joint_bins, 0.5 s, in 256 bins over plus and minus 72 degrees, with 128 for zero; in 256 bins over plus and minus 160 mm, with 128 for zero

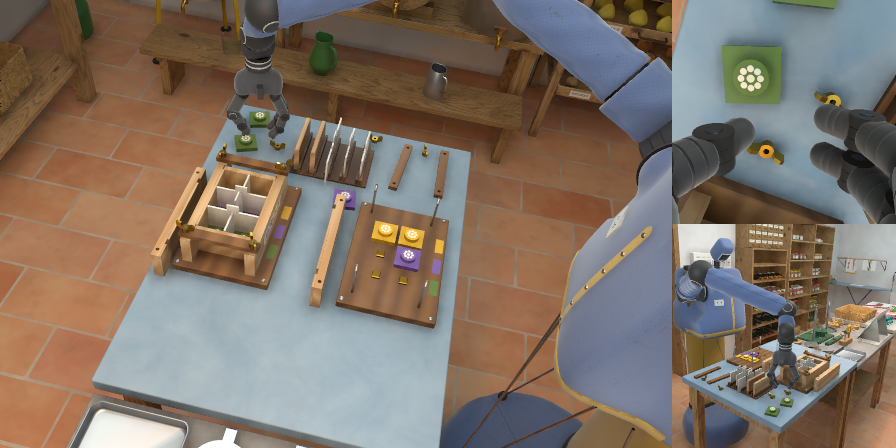R joints 112 21 -129 69 -67 31 -73, 962 -221 61, -2 1 -100, -86 -52 1, 41, tips 0 -32 176, 15 31 178, -15 31 178. Torso joints 617. Base. Camera 421 877 1108, 18 -64 -75, -93 -37 9

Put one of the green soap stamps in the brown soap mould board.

122 124 130 113 124 129 116 68 128 128 128 128 128 128 128 128 128 128 128 128 128
